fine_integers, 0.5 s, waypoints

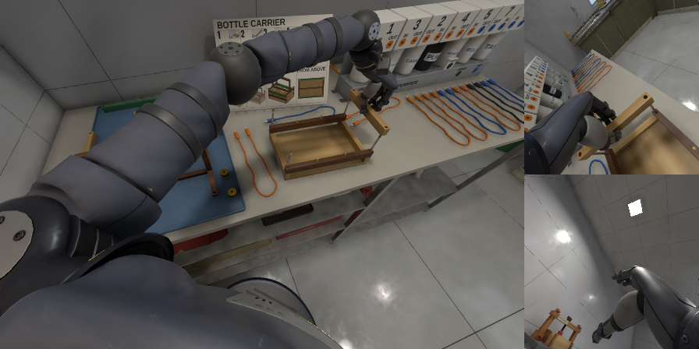R 418 17 787, 98 20 -2, 1 5 100, 96, tips 15 -12 123, 21 106 124, 4 106 125, -13 107 122, -28 104 102. L 699 -50 148, -2 1 -100, -50 86 2, 13, tips 15 -30 125, 21 -59 126, 4 -57 125, -12 -54 122, -27 -55 110. Base. Head 25 55. Camera 116 30 524, 52 24 -82, 42 -91 0
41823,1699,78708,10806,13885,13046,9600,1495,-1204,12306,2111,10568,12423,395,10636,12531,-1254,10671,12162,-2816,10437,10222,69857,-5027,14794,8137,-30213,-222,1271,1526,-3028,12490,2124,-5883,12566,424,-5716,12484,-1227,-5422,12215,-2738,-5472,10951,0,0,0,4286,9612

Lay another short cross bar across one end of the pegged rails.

41789,1739,78715,10797,13885,13047,9600,1492,-1200,12307,2112,10562,12425,393,10631,12533,-1256,10666,12164,-2816,10434,10224,69892,-5009,14035,8043,-30279,-195,0,1501,-3649,12336,2103,-5513,12457,431,-5624,12481,-1190,-5242,12111,-2745,-5543,10950,-1,0,-1,4311,9588
